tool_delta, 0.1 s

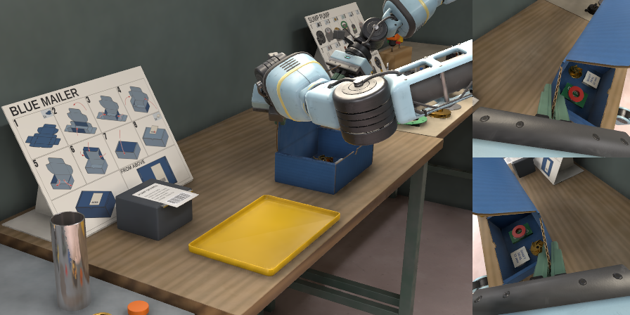R 239 493 1828, -60 68 -43, -62 -5 78, 2. L 103 494 1610, 9 68 73, 98 5 -17, 2. Base. Camera 1436, 0 34 94, 100 0 0

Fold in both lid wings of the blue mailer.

R499495501486500514498 L501505501515501487498 B500500500
